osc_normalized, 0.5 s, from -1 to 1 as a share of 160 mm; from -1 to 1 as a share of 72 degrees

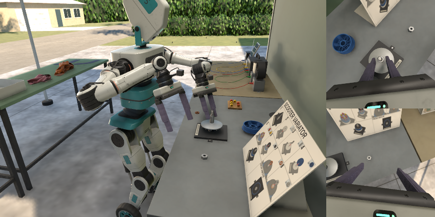R 449 -353 189, 41 -11 -91, -27 -96 0, 126. L 502 -52 99, 38 -23 -90, -51 -86 0, 38. Base. Camera 781 -1136 625, -43 81 -40, 89 45 -3

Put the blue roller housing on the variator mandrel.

[0.000, 0.000, 0.000, 0.000, 0.000, 0.000, -0.96, 0.240, 0.142, 0.354, -0.002, -0.010, 0.082, -0.22, 0.000, 0.000, 0.000]
